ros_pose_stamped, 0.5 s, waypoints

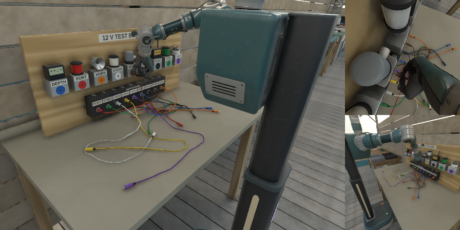R 647 -183 201, 37 45 -81, -5 -86 -50, 0, tips 17 37 106, 19 57 109, 7 45 63, -10 43 56, -22 42 51. Base. Camera -169 574 557, 53 -71 -46, -78 -62 5
pose: {position: {x: 0.6473, y: -0.1827, z: 0.2013}, orientation: {x: -0.949, y: 0.074, z: -0.174, w: 0.251}}
gripper: {position: 0.0000}
thumb: {thumb_x: 0.0173, thumb_y: 0.0366, thumb_z: 0.1060}
index: {index_x: 0.0186, index_y: 0.0566, index_z: 0.1086}
middle: {middle_x: 0.0065, middle_y: 0.0454, middle_z: 0.0629}
ring: {ring_x: -0.0098, ring_y: 0.0430, ring_z: 0.0561}
little: {little_x: -0.0219, little_y: 0.0419, little_z: 0.0510}
base: {forward: 0.0000, left: 0.0000, turn_left: 0.000}

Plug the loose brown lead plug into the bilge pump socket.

pose: {position: {x: 0.6535, y: -0.1851, z: 0.2046}, orientation: {x: -0.947, y: 0.082, z: -0.182, w: 0.251}}
thumb: {thumb_x: 0.0224, thumb_y: 0.0652, thumb_z: 0.0817}
index: {index_x: 0.0259, index_y: 0.0273, index_z: 0.0824}
ring: {ring_x: -0.0099, ring_y: 0.0431, ring_z: 0.0560}
little: {little_x: -0.0215, little_y: 0.0420, little_z: 0.0511}
base: {forward: -0.0001, left: 0.0000, turn_left: 0.000}
